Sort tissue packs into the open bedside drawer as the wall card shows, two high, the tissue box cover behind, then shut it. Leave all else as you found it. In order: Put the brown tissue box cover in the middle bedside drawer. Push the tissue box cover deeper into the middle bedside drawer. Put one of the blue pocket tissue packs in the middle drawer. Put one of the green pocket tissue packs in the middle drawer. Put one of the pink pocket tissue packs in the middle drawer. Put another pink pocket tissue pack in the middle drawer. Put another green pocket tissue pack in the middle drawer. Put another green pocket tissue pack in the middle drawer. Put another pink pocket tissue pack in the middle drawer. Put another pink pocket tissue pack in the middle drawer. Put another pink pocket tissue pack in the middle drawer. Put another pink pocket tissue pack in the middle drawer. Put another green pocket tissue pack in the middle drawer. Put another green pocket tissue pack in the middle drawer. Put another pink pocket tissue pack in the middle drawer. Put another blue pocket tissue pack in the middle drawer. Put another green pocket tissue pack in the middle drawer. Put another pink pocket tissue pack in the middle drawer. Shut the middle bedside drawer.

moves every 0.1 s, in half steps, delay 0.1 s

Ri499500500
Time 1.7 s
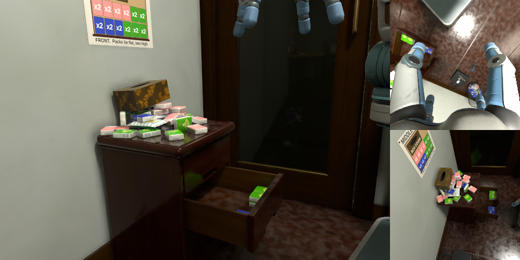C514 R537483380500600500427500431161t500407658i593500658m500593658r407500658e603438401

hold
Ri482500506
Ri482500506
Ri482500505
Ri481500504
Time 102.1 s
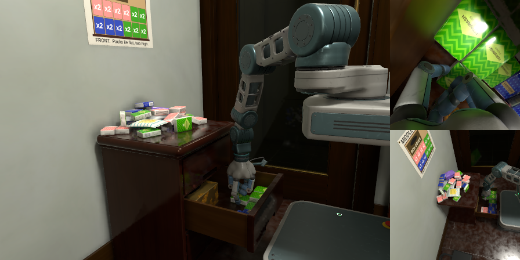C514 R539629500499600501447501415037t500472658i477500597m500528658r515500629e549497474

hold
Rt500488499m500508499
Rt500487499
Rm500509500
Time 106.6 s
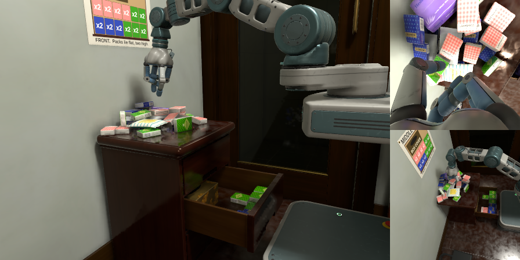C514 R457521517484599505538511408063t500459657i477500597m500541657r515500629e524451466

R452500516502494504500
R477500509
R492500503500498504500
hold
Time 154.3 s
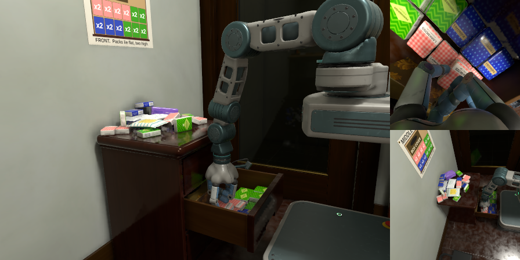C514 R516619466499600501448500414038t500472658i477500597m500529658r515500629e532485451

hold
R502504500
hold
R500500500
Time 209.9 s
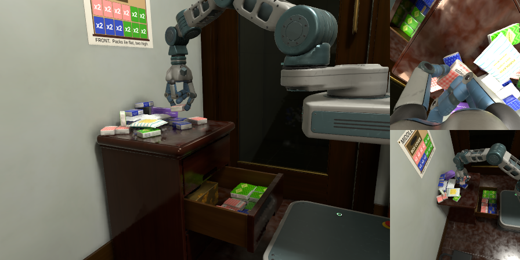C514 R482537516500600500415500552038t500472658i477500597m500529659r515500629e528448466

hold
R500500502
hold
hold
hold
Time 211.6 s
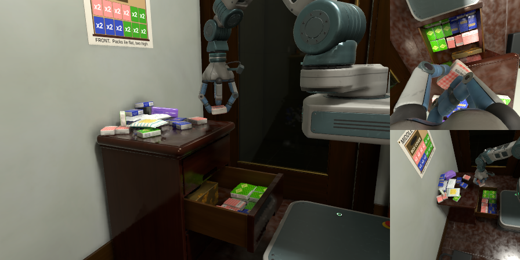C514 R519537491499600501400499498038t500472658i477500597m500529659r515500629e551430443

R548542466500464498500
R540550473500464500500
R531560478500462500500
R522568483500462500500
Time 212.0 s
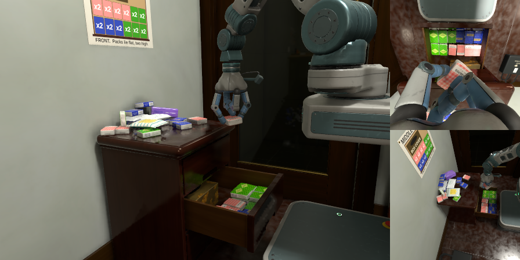C514 R529547484499600501404499471038t500472658i477500597m500529659r515500629e556430440

R516578488500464498500
R509586491502464500500
R502594496502464500500e477558540
R498598500502464500500e473566543
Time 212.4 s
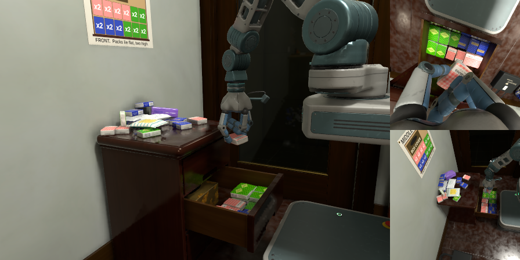C514 R531564481499600501416500446038t500472658i477500597m500529659r515500629e552436447

R494602501502464500500e471576543
R494602501502464500500
R496602500502464500500
R494600503502464502500
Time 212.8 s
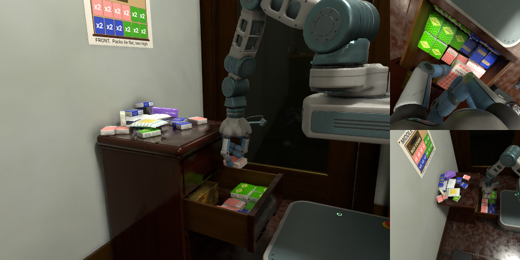C514 R531586482499600501433500426038t500472658i477500597m500529659r515500629e546452456

R489598505502472502500
R487596507502482500500
R485588508502492500500e481584520
R485580508
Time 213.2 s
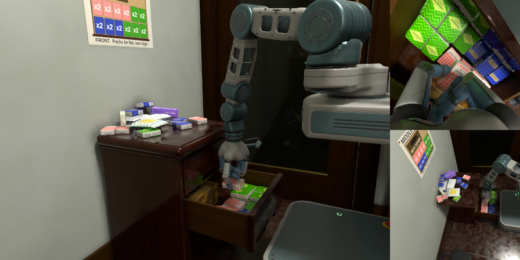C514 R528607483499600501448500415038t500472658i477500597m500529659r515500629e541470464

R491568505
R498556504
R502540500
R506528497
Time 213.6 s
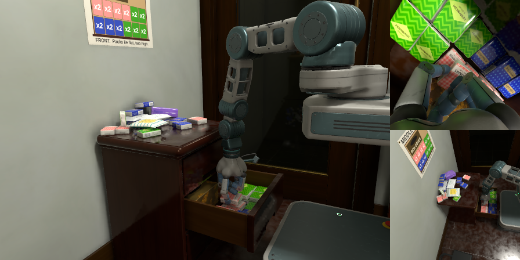C514 R527620484499600501448500415038t500472658i477500597m500529659r515500629e538484467

R506514497
R502504498
hold
hold
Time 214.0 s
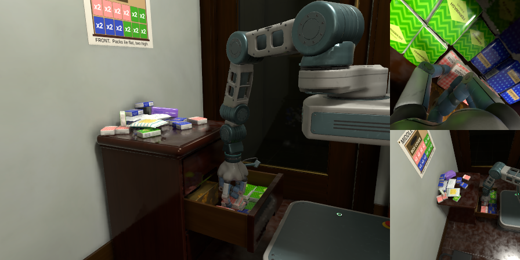C514 R528623483498600502448500415038t500472658i477500597m500529659r515500629e538488468

hold
Rt500488499m500507498
Rt500487499
Rm500508499
Rt500495500m500508501
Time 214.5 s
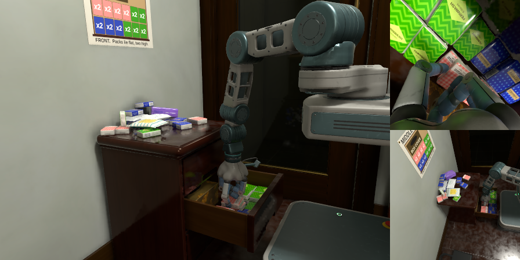C514 R528623483498600502448501415050t500464658i477500597m500533657r515500629e538488468

Rm500506501
hold
hold
hold
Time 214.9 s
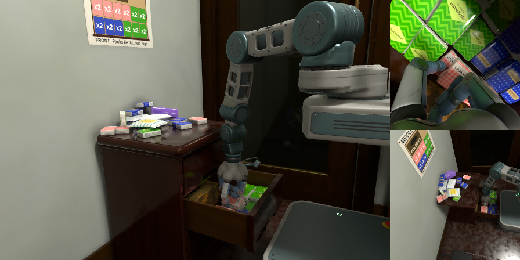C514 R528623483498600502448501415062t500459658i477500597m500540658r515500629e538488468

hold
R502498500491498505500
R502494502483498508500
R502492504474500513500e535500543
R502490502470500515500
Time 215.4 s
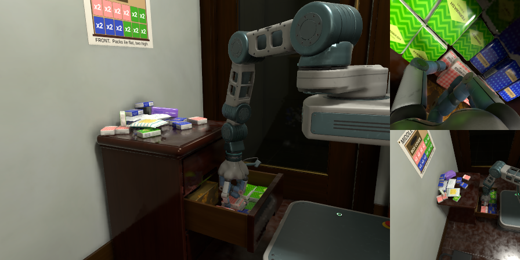C514 R528623483496600496448494415063t500459658i477500597m500541658r515500629e540487471

R502492498472500515500
R497494494478500512500
R487496476
R478498461496500502500
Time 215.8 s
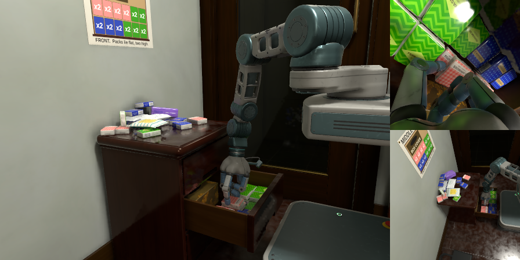C514 R528621482486597478450474418063t500459658i477500597m500541658r515500629e547489479

R477500461
R483500472
R490500485
hold
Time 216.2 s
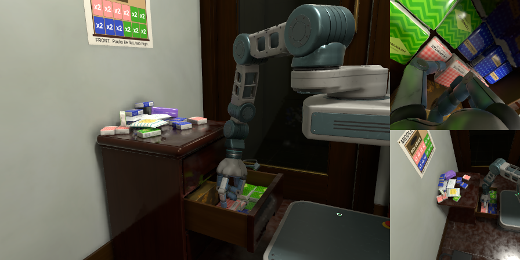C514 R523621475486596476450472418063t500459658i477500597m500541658r515500629e544488476

hold
hold
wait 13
R500486500504500498500
R502468502509500495500
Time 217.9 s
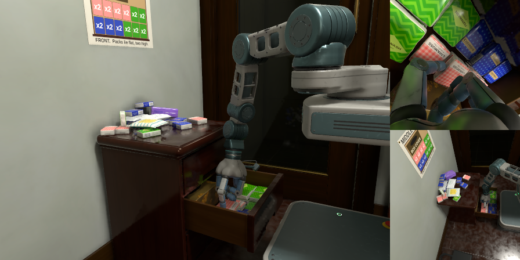C514 R523621474486596476450472418063t500459658i477500597m500541658r515500629e543488476

R508440501509502493500
R514418498507506493500e504416464
R517400492503508492500e513404459
R519392490501510492500
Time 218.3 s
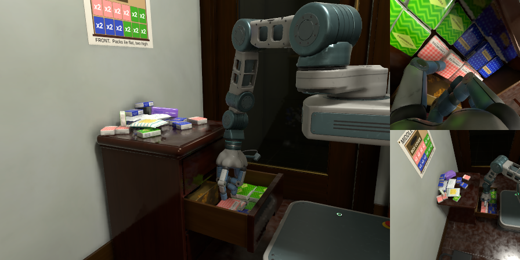C514 R525609474489598482447479418063t500459658i477500597m500541658r515500629e543476471

R515388494499510494500
R512388497499510494500
R508388501497510494500
R505386505497512494500e526420451
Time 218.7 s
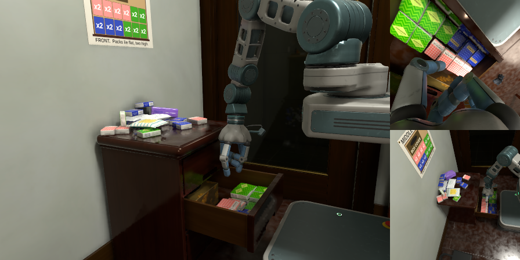C514 R528586473492598484441482421063t500459658i477500597m500541658r515500629e547455462

R505386507497512494500
R505386507497510494500
R501388512497510494500
R492388517497512494500
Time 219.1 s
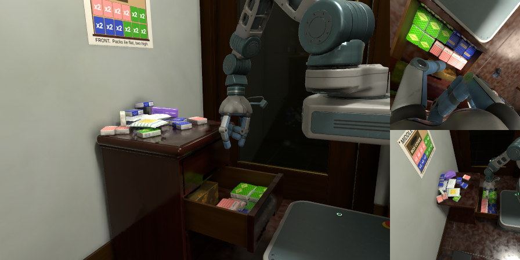C514 R529562474494598484434484427063t500459658i477500597m500541658r515500629e553438451

R481394528497514492500
R467402540499514492500
R449418556497514492500
R436436567497514492500
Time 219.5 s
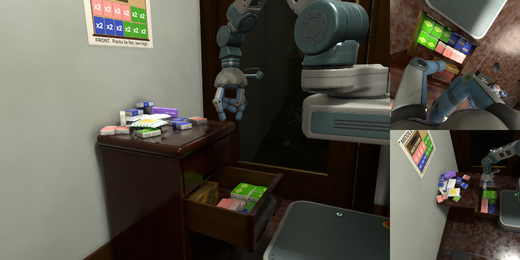C514 R526540480498599484426487434063t500459658i477500597m500541658r515500629e555428443

R426460576497514494500e455528553
R420476577499514494500
R416490581499512494500
R416498582498512496500
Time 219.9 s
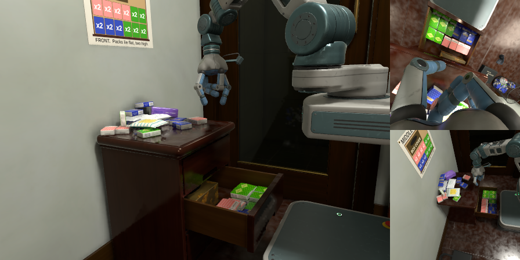C514 R511530494502598483419491442063t500459658i477500597m500541658r515500629e547433453

R416500581498512496500
R416502581500510496500
R416508577500510498500
R423512571500510498500
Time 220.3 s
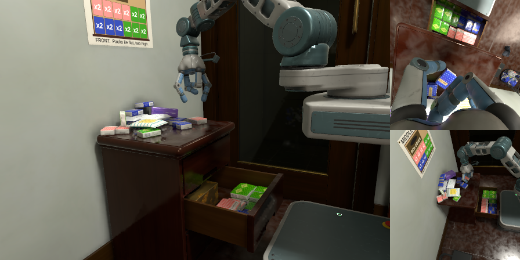C514 R493529511505598482415495448063t500459658i477500597m500541658r515500629e534443470

R441514555
R462516534
R480510516
R493504505500502502500
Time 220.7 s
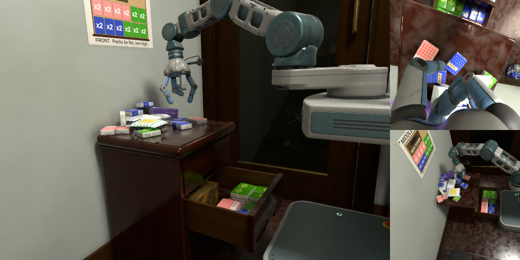C514 R481532522506598481412496452063t500459658i477500597m500541658r515500629e527453486

R500500502
hold
hold
R500514498502500502500
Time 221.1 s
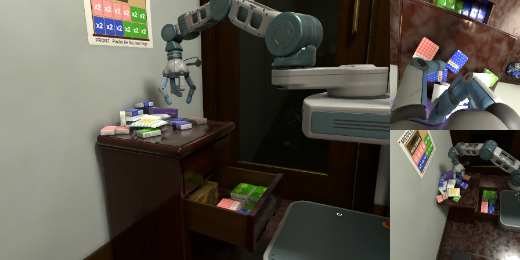C514 R480532523505598481412496453063t500459658i477500597m500541658r515500629e527453487

R501532494
R504558486504500502500e494524465
R504576484508500503500
R504576482
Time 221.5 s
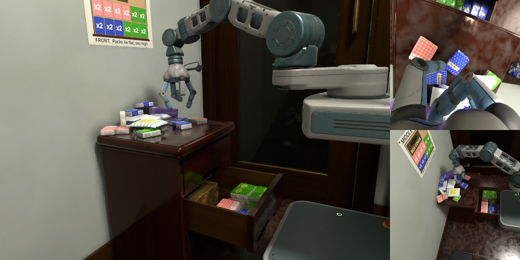C514 R480539522504598482412495453063t500459658i477500597m500541658r515500629e526456484

R503564488504500500500
R503550494
R501534494
R500518496502500500500
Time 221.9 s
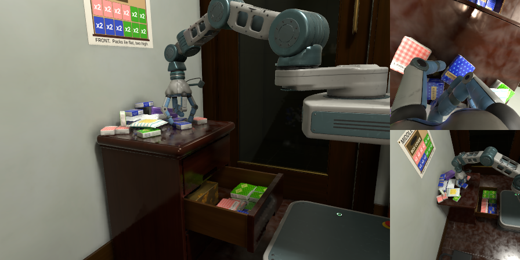C514 R481553519503599485412495453063t500459658i477500597m500541658r515500629e525460480

hold
hold
Rm500490500
Rt500516500m500491500
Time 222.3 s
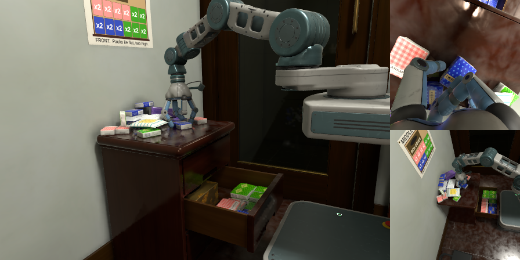C514 R481555519503599486412496453062t500459657i477500597m500541658r515500629e524461480

Rt500515501m500491501
Rm500491500
Rm500493499
hold
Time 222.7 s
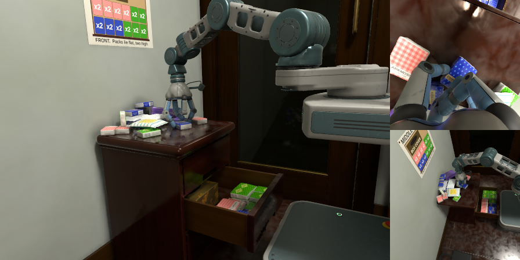C514 R481554519503599486412496453041t500472659i477500597m500532659r515500629e524461480

hold
Rm500497499
hold
hold
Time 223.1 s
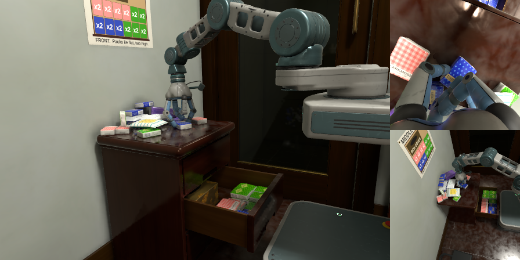C514 R481554519503599486412496453038t500472659i477500597m500529658r515500629e524461480

R498490498
R500472496
R509448495
R517434492
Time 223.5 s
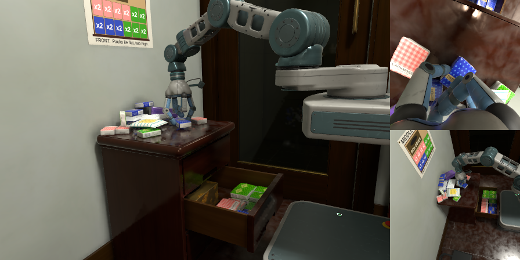C514 R481551518503599486412496452037t500473659i477500597m500529658r515500629e525459479

R517442490
R515462490
R511482495
Re502504496
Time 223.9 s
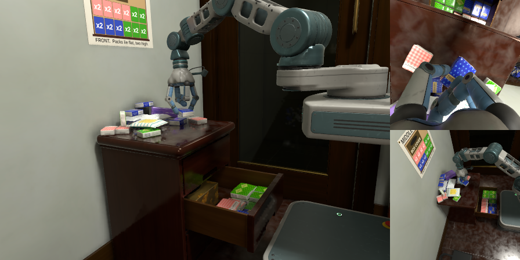C514 R485540516502599486412495453037t500473659i477500597m500529658r515500629e528452475

hold
hold
hold
hold
R513500490500498500500
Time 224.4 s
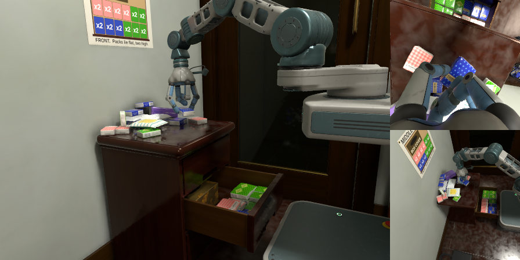C514 R485540516503599486412495453037t500473659i477500597m500529658r515500629e529452475

R529500479500496500500
R555498462500492500500
R577500449500490500500
R588498438500488500500
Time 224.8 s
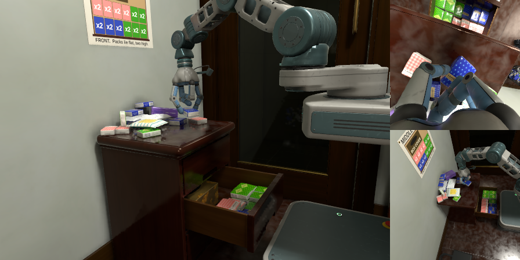C514 R491540512503599486414495450037t500473659i477500597m500529658r515500629e532448470

R592498437500488500500
R592500437500488498500
R594502437500488498500
R592510437498486498500e551470446
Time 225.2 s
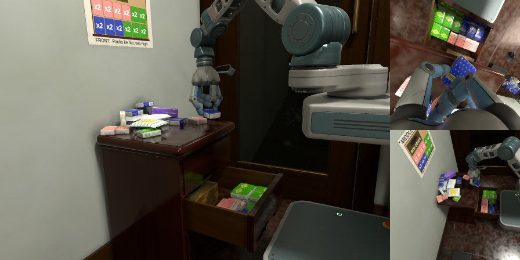C514 R510540499503599486418494443037t500473659i477500597m500529658r515500629e543438457

R590520438498486498500e546478453
R584536440498486498500e539486464
R579552445500484498500e531498478
R566570454500484498500
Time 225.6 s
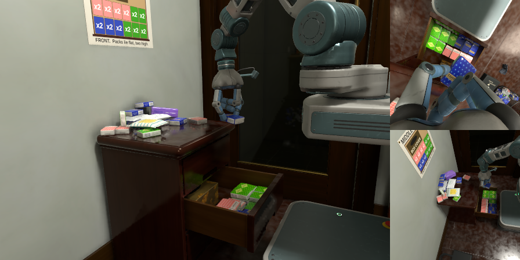C514 R529545486504599486424494435037t500473659i477500597m500529658r515500629e553433448

R553586462500484498500
R538598472500484498500
R525604479500486500500
R514608486500486500500
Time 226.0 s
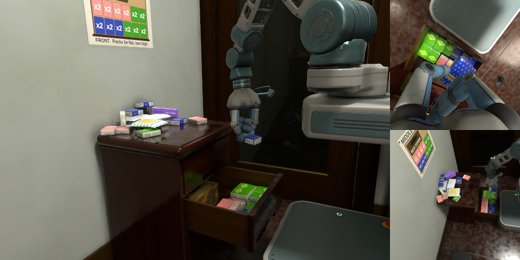C514 R541562477507599487433495426037t500473659i477500597m500529658r515500629e554438450

R507610493500488500500e477576544
R502610496502488500500e475588541
R502610496502488500500
R500606496502490500500
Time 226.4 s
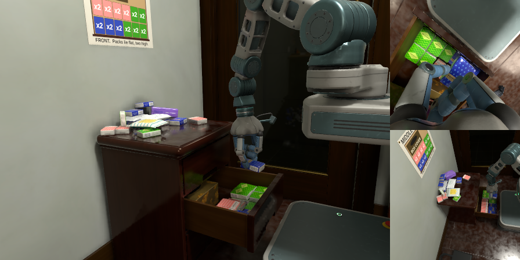C514 R543586475508599487440494420037t500473659i477500597m500529658r515500629e549454460

R500604496502492500500
R500596498e487588523
R500586500e494580515
R500572500
